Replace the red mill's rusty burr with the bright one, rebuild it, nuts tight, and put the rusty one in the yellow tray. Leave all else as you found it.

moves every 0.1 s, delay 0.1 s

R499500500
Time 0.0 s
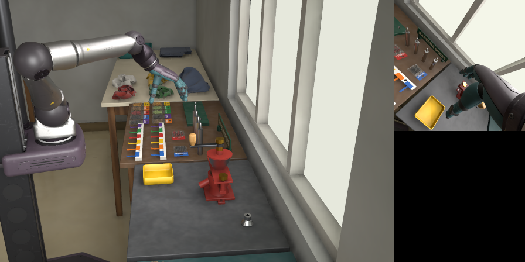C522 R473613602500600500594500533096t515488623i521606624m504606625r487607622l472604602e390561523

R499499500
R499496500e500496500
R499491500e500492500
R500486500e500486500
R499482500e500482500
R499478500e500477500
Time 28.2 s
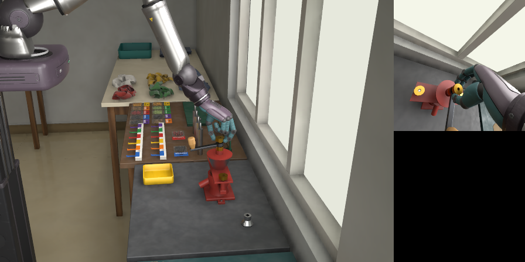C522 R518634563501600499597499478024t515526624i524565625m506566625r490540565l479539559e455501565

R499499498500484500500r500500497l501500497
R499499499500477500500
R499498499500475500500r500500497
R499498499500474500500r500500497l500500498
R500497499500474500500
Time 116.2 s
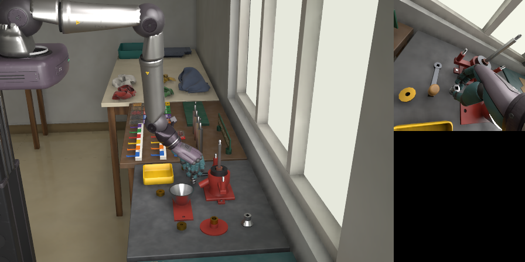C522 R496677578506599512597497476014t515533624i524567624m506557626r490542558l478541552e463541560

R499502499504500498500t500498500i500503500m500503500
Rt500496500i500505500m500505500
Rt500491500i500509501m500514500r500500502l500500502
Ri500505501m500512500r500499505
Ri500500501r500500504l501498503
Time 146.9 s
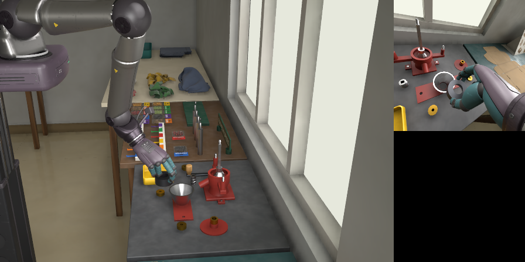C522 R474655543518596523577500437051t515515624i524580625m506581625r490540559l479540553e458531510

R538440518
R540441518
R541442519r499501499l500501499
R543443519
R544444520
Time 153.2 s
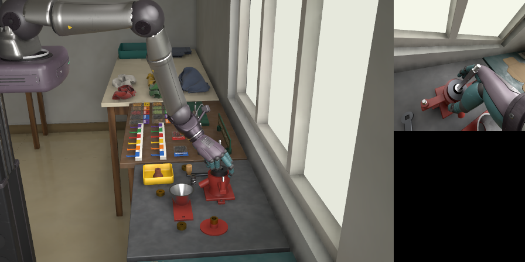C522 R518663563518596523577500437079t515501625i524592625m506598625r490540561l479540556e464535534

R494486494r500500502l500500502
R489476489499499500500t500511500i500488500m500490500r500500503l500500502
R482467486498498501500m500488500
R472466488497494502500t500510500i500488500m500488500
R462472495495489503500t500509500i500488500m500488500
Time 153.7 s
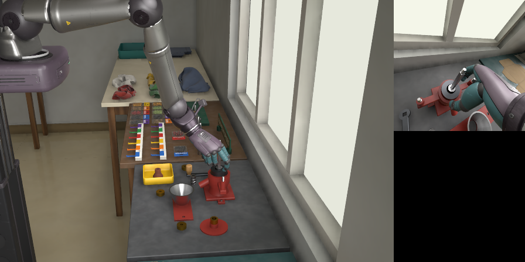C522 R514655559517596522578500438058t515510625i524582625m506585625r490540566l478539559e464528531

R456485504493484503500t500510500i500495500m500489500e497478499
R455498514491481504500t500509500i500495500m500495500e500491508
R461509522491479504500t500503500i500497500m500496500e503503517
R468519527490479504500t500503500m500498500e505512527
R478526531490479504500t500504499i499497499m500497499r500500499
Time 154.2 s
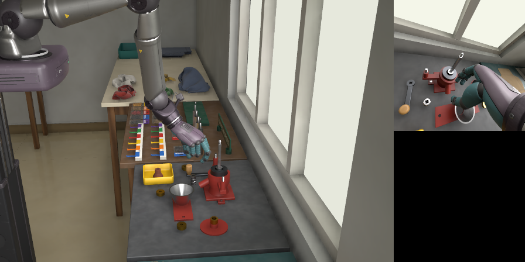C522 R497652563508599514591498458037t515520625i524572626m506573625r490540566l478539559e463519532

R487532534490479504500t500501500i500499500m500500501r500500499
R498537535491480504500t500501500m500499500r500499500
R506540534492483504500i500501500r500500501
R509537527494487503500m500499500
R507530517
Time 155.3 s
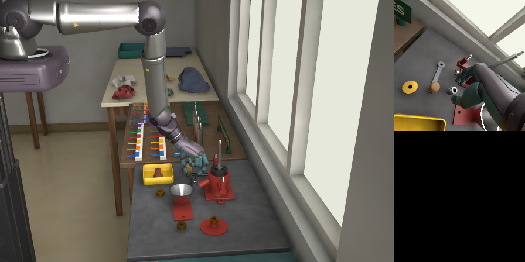C522 R496673579499600500599500490033t515523625i524571625m506571625r490540567l478539559e464537553

R500511499501500499500t500506500i500496501m500495500
R499514499
R500513499i500495500m500495500
R500508499t500505500i500493500m500495500
R499504499t500505500i500493500m500495500
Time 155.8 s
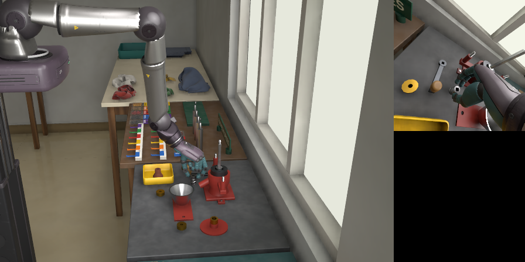C522 R496677579500600500599500490023t515528625i524567626m506566626r490540567l478539559e464541553

Ri500494500m500494500
Rt500505500i500493500m500494500
Rt500500499i500493500m500499500
Rt500503499i500498499m500498499
R499500499t501509497i499497498m500496498r500500498l501500499
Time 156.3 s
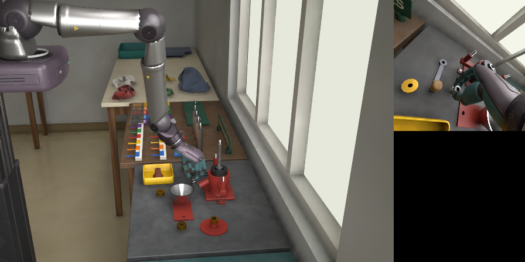C522 R496678579500600500599500490013t515531625i524558627m506560626r490540567l478539559e464542553

Rt501514497i499497498m500495498r500500497l501500497
R500494499t501511497m500496498
R499485499i499495498m500495498r500500497
R500472499r500500497l500500498e502474495
R501459498l500500498e501463492
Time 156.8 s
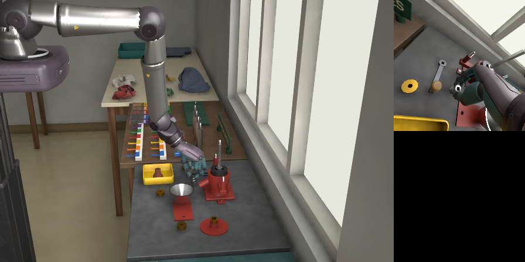C522 R496676579500600500599500490011t515533624i524559626m506560626r490540563l479539556e464541553

R504447495500502500500t501511497r500500497l500501498
R508440492500503500500t501512496i499494498m499494497r500500497l501501498
R514437488500505500500t501514496i498493498m499493497l500501498
R518437484500506500500r500501497l500501498
R523438480500507500500l500501498
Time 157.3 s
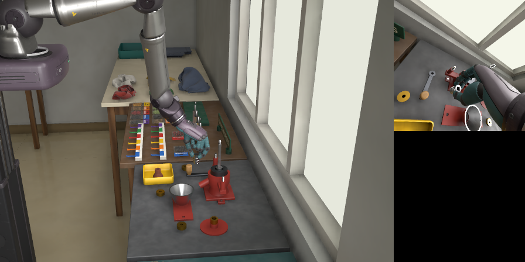C522 R499654577501600500599499486011t515534624i524559626m506560625r490540559l479541553e463521550

R526440477500507500500i499492497
R529443476500507500500r500501499l500501499e482452495
R531446474500506500500
R530455475500505500500
R527468478500503500500r499501499
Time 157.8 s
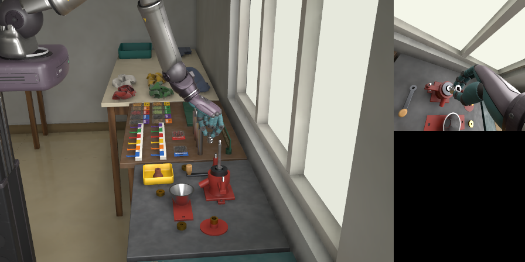C522 R511630568501600500597500476010t515534624i524558625m506560625r490541557l478542551e457499548

R520484484
R512497490
R505504495
hold
hold
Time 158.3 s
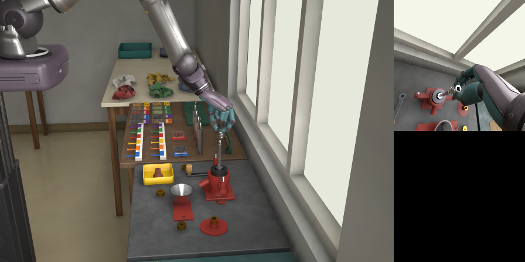C522 R518625563500600500597500475010t515534624i524558625m506560625r490542556l478542551e455495547

hold
Rt501509497i498495498m500496498r500501499
hold
R499499499500501500500
R498500500499502501500
R498500500498503501500
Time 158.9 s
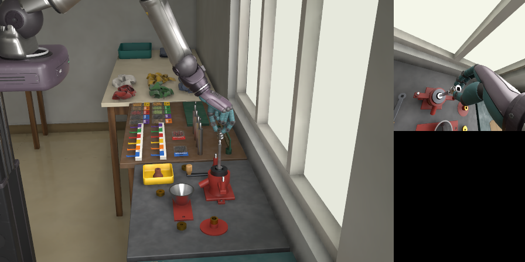C522 R518626563500600500597500474011t515533624i523559625m506560625r490543556l478542551e455495547

R498502500
R498504500
R499506499
R499506499
R499506499
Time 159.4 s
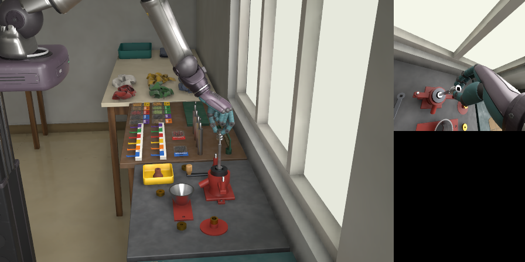C522 R518627563499600498596500472011t515533624i523559625m506560625r490543556l478542551e455496550

R498506500
R499506500
R499506500
R499506499
R499506499
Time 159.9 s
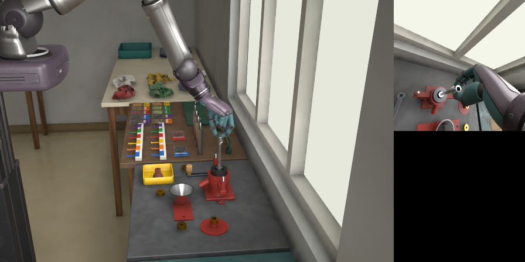C522 R518630563499600498596500472011t515533624i523559625m506560625r490543556l478542551e456499550

hold
hold
hold
hold
R499507499
R499517499
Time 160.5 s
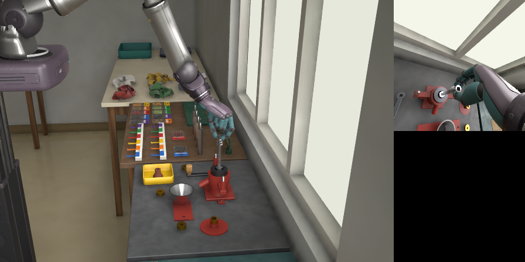C522 R518632563499600498596500472011t515533624i523559625m506560625r490543556l478542551e457500550

R499530499
R499540499
R499543499
R498540499e511539495
R498530499t501511497
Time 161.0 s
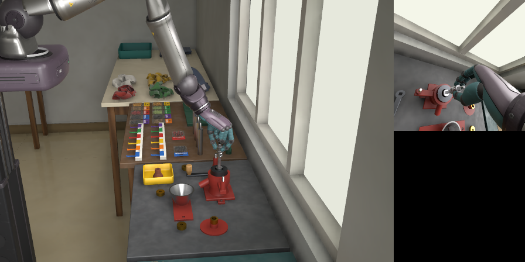C522 R518644563499600498596500472011t515533624i523559625m506560625r490543556l478542551e461511550

R498521499t501509498i499495499m500496499
R499511499t500503500i500498500m500499500
R499506500t500499500i500501500m500501500
Rt500496500i500503500m500503500
Rt500495500i500505500m500505500
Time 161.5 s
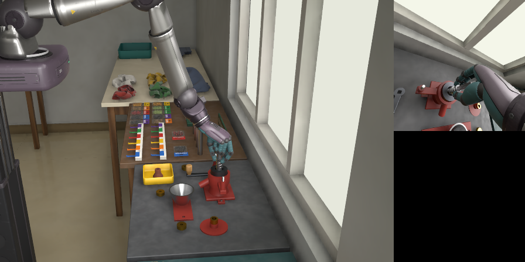C522 R518653563500600498596500472013t515532625i524560626m506560625r490543556l478542551e463519549

Rt500489500i500512500m500511500r500498504l501498503
Rt500492500i500510500r500499503l500499503
Ri500506500m500506500r500498507l500499504
Rr500499504l500499502
R499494499t500491500i500509500m501509500l501497504
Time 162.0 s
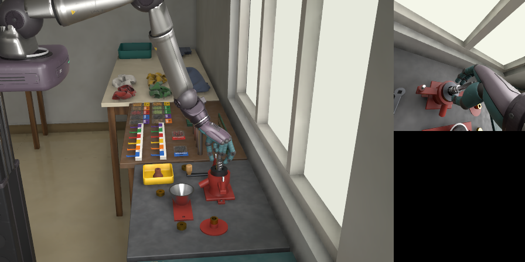C522 R518653563499600498596500472034t515522625i524571626m506572625r490541559l478541554e463520549

R499486499t500479500i500521500m501521500r500500502l501499504
R499474499t500469499i500531499m500531500r500500502
R499464499i500523499r500500502l500500502
R497457499r500500502
R494453497500499500500i500503499r500500502
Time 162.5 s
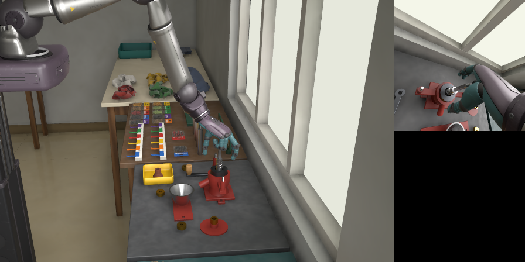C522 R518647563500600498596500472092t515494624i524601625m506600626r490540564l479539559e462514549

R484454495500497500500i500501500
R470460490500495500500
R456472486501492500500e485467470
R446488481501490500500e489480458
R443506479501488500500e496498450
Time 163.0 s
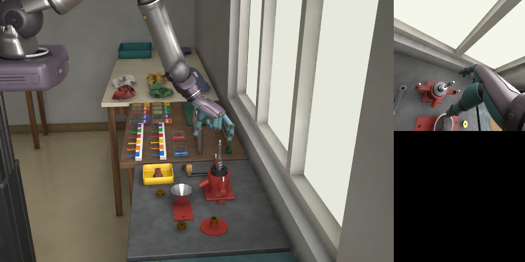C522 R510629560500600498597500477096t515490624i524604625m506604625r490540566l478539559e455496545

R446522478501486500500e502517448
R453536480501486500500e507534448
R462546481501486500500
R472554483501487500500
R482560484501487500500
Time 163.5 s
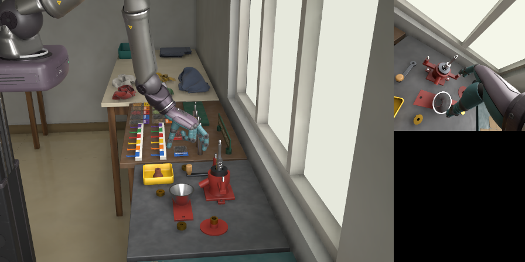C522 R490638551500600499600500495096t515490624i524604625m506604625r490540566l478539559e456503524

R491561487501489500500
R498558489501492500500
R502548492501495500500
R502535495
R501521497
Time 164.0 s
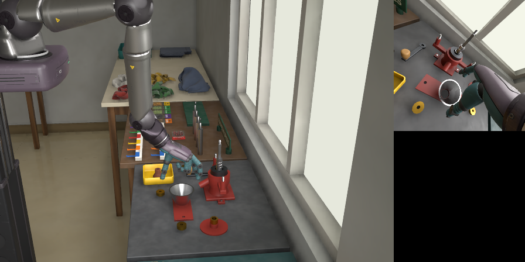C522 R486662546500600500600500509096t515490624i524604625m506604625r490540566l478539559e459527514

hold
hold
hold
hold
R500507501e500508499
R500513501t500508501i500495501m500496500e501514500
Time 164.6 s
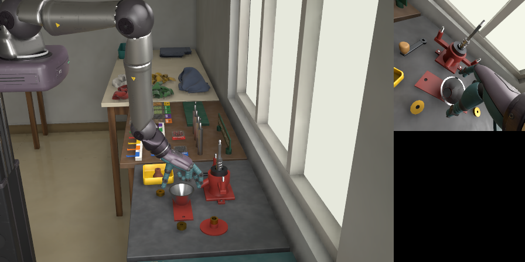C522 R487668545500600501599500510096t515490624i524604625m506604625r490540566l478539559e460532513

R500517501e500519501
R499516501i500496500m500495500e500517501
R500510500499500499500t500504500i500497500m500495500e500513501
R499506500t500504500i500497500m500495500e500506500
Rt500504500i500496500m500495500e500503500
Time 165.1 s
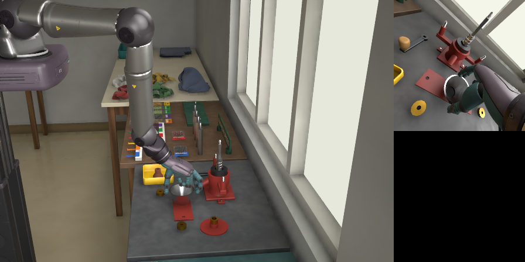C522 R487674546500600500599500510085t515498625i524598626m506599625r490540566l478539559e460538513

R499500500500500500500t500499500m500495500
Ri500497500m501495500
Ri500497500m501495500
Ri500497500m500495500
R499499500i500497500m499500500
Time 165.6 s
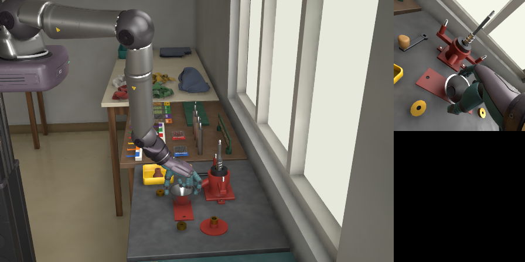C522 R487674546500600500599500510079t515498624i524593626m506591625r490540566l478539559e460539513

Ri500497500m500501500
Ri500497500
Rt500504501i500499500m500498500
Rt501513501i500496500m500493499r500500498l501501498
Rt501521501i499493500m500490499r500500497
Rt501521501i499491501m500490499l501501497
R500497500t500520500i499489500m500488499r500500497
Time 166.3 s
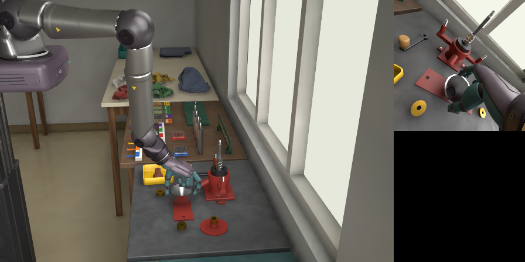C522 R487674546500600500599500510074t515501625i524590625m506589625r490540564l479539558e460539513

R500490500r500500497l501500498
R501479501l500500498
R507464504r500500497l500500498
R512451507
R519442510i499491500r500501497l500501498
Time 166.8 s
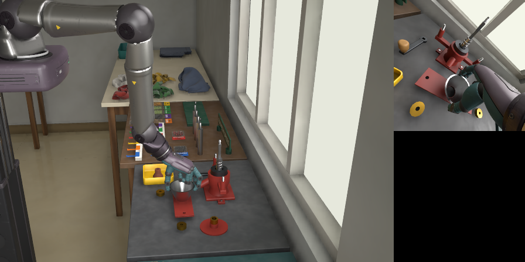C522 R488669546500600500599500510073t515501625i524589625m506588625r490540560l479540555e460534513

R522438512
R524437513
R525438514r500501498l500501498
R527438514
R528439515
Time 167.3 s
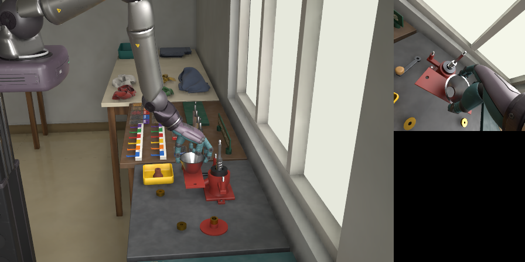C522 R497645551500600500599500510072t515501625i524589625m506588625r490541557l478541552e458509521

R529440516r499501499
R530441516
R531445516
R531451517
R528467515
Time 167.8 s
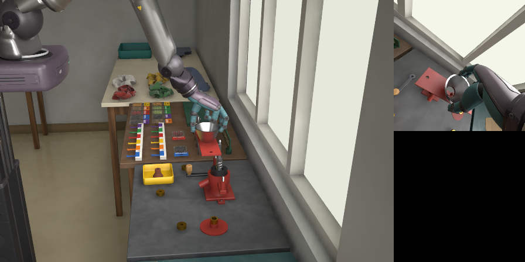C522 R509621558500600500599500510072t515501625i524589625m506588625r490542556l478542551e450488534

R523485512
R514510507
R507530503e519528497
R502547501
R500555499
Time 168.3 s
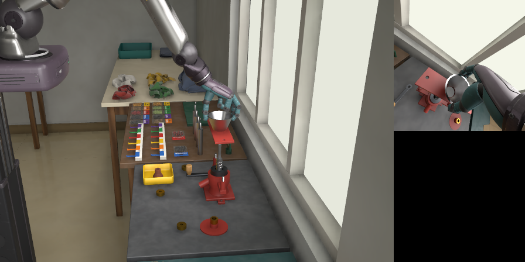C522 R518617563500600500599500510072t515501625i524589625m506588625r490542556l478542551e450488543

R499551499
R499541499
R499527500
R498517499
R499508499
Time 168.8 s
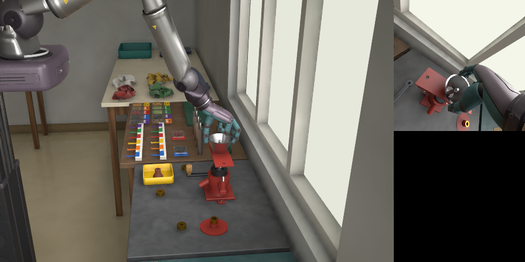C522 R518636563500600500599500510072t515501625i524589625m506588625r490542556l478542551e459504539

R499503499
hold
hold
hold
R498499499500501500500
R498499500498501500500
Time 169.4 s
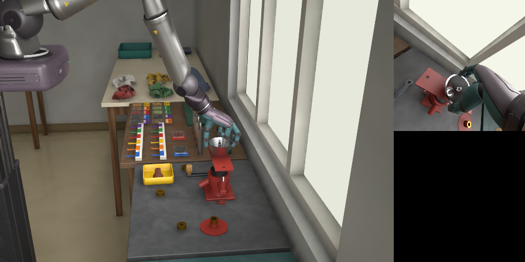C522 R518639563500600500599500510072t515501625i524589625m506588625r490542556l478542551e460507539

R498501500
R499503500
R499505500
R499506499
R499506499
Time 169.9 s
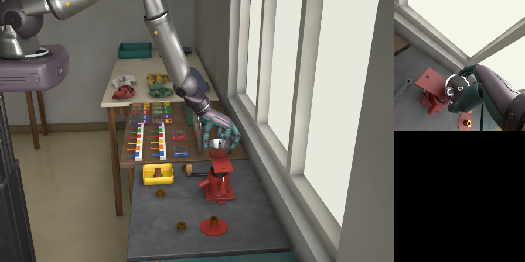C522 R518641563500600498600500509072t515501625i524589625m506588625r490542556l478542551e460507541

R499506499
R499506499
R499506499
R499506500
R499506500
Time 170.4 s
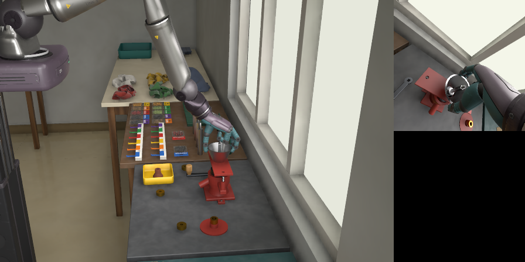C522 R518644563500600498600500509072t515501625i524589625m506588625r490542556l478542551e461510541

R499505500
R499505500
R499506499
R499506499
R499506499
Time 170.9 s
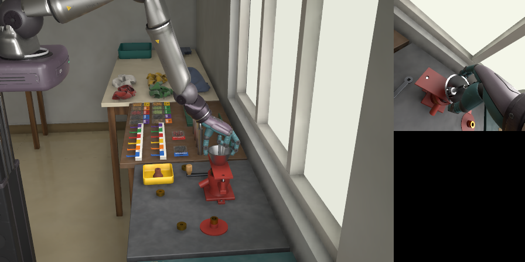C522 R518647563500600498600500510072t515501625i524589625m506588625r490542556l478542551e462513541

R499506499
R499506500
R499506500
R499505500
hold
